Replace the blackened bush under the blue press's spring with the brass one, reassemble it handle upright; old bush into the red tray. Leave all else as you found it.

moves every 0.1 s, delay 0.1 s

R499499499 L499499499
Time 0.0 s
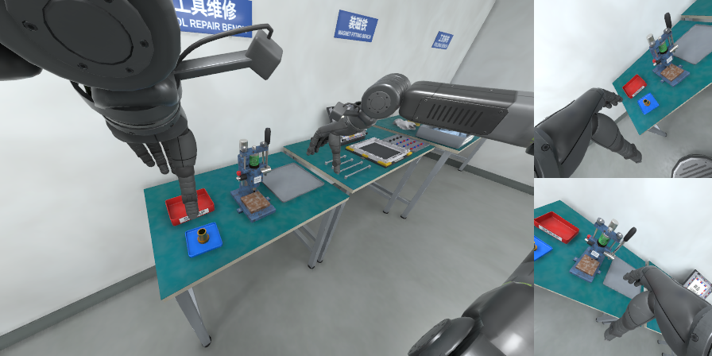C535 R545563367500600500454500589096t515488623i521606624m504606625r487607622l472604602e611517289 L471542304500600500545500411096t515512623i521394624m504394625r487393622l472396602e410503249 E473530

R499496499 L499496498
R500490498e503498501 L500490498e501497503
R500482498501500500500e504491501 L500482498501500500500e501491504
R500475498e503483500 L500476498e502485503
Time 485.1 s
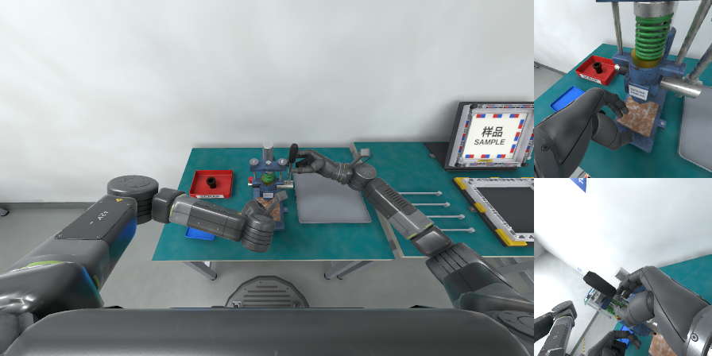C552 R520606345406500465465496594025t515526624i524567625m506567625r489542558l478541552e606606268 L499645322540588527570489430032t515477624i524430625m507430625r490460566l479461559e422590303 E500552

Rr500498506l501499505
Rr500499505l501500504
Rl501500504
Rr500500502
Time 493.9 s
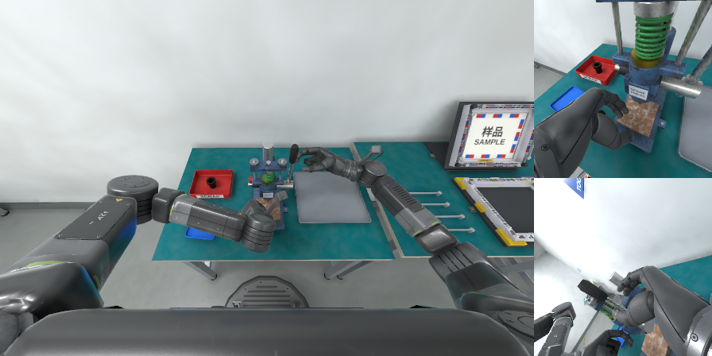C552 R531606349406499465465497594032t515523624i524570626m506570625r490540566l479539560e607605268 L498645322540588527570489430032t515477624i524430625m507430625r490460566l479461559e422590303 E500552

hold
hold
hold
hold
R518499491 L479500493495512513500
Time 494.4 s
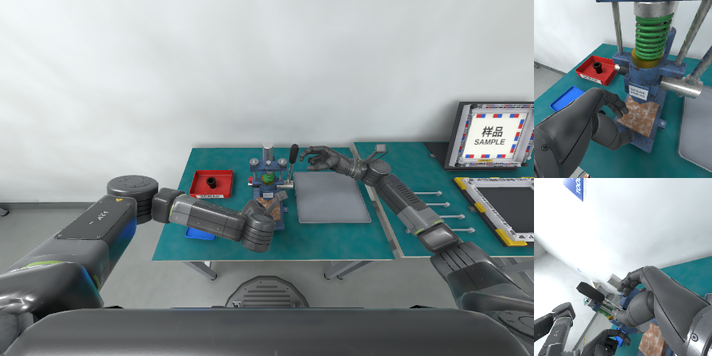C552 R532607349406499465465497594032t515523624i524570626m506570625r490540566l479539560e608605269 L498645322540588527571489430032t515477624i524430625m507430625r490460566l479461559e422590303 E500552

R536499482e516496478 L459501487490525527500e477469507
R546499477e518495472 L449501484488531533500e475461508
R545498477e513499473 L449501484488530531500e477463506
R546498477e513496475 L449495492493525521500e465465497
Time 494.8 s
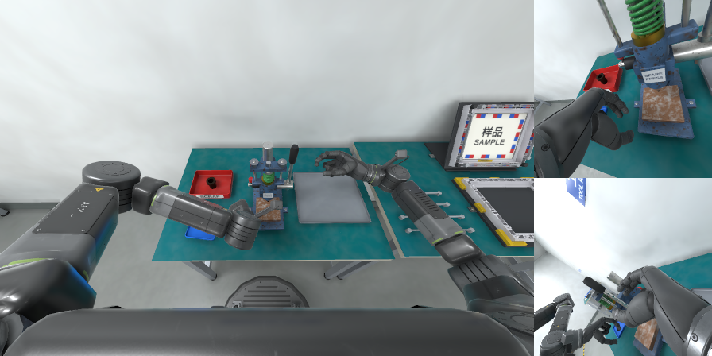C552 R549607341406500466466497594032t515523625i524570626m506570625r490540566l479539560e614603259 L479647316507600503541500409032t515477624i524430625m507430625r490460566l479461559e412577306 E500552

R542499479e511496478 L450488501497520508500e449464484
R527499486e507497487 L450483507499517501500e440462471
R509499494e501500496 L450483507500516500500e440464461
L451483507500516500500e442473449
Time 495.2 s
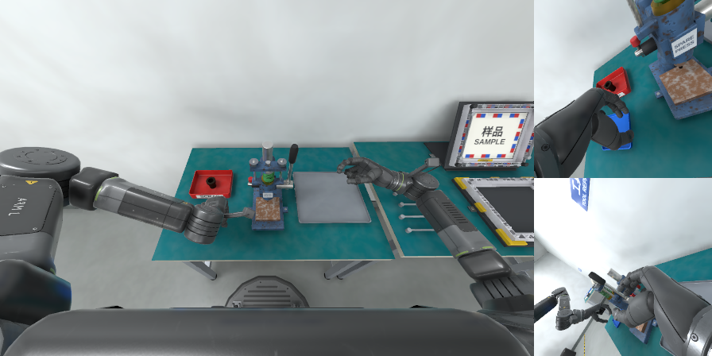C552 R561606336406500465465497594032t515523625i524570626m506570625r490540566l479539560e617602253 L458641318500600500515500401032t515477624i524430625m507430625r490460566l479461559e390562296 E500552

L455484507500515500500e447480443
L471490504500510500500
hold
hold
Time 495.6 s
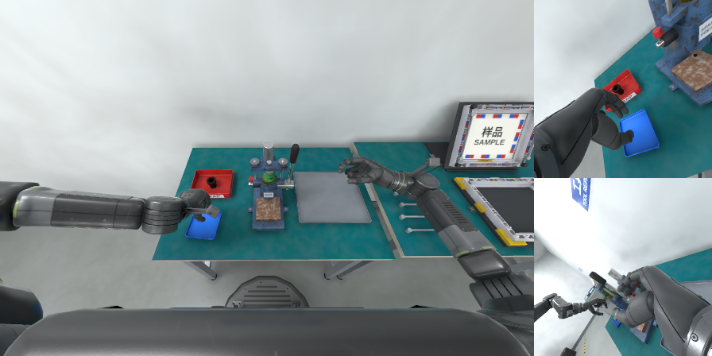C552 R562606336406500465465497594032t515523625i524570626m506570625r490540566l479539560e618602253 L446637319500600500500500400032t515477624i524430625m507430625r490460566l479461559e376556280 E500552

L501500501
hold
hold
hold
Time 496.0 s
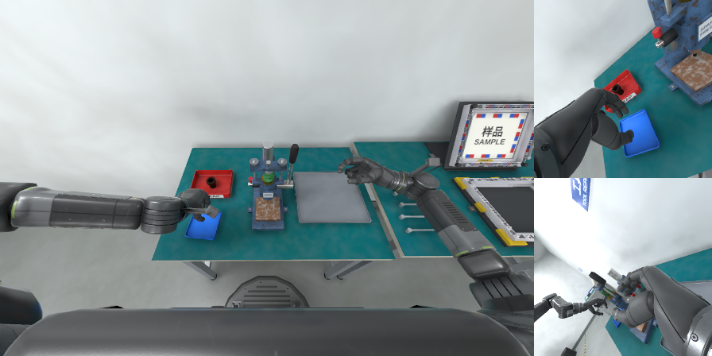C552 R561606336406499465465497594032t515523624i524570626m506570625r490540566l479539560e617602253 L446637319499600500501500400032t515477624i524430625m507430625r490460566l479461559e375556279 E500552

L499500500
hold
hold
hold
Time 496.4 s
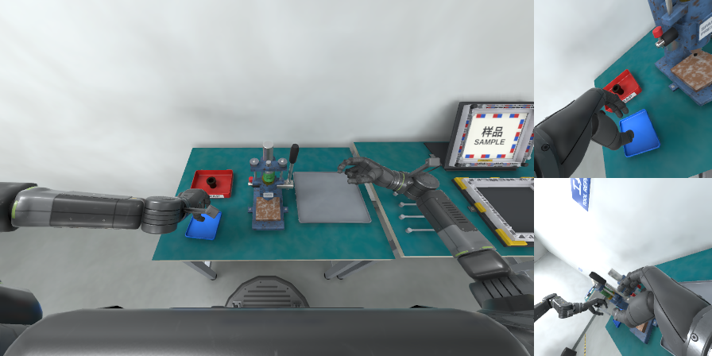C552 R561606336406499465465497594032t515523625i524570626m506570625r490540566l479539560e617602253 L446637320499600500501500400032t515477624i524430625m507430625r490460566l479461559e375556280 E500552

hold
hold
hold
hold
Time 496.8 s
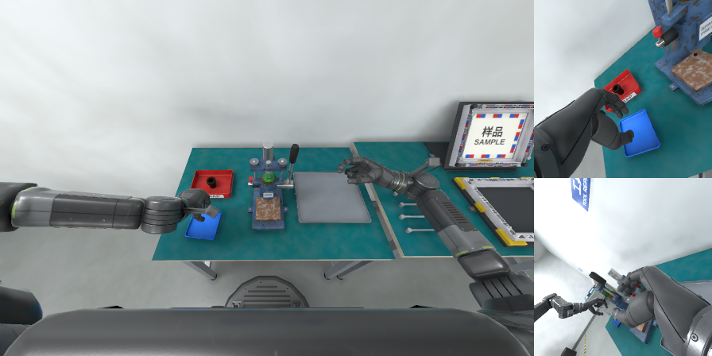C552 R561606336406499465465497594032t515523625i524570626m506570625r490540566l479539560e617602253 L446637320500600500501500400032t515477624i524430625m507430625r490460566l479461559e376556280 E500552

done
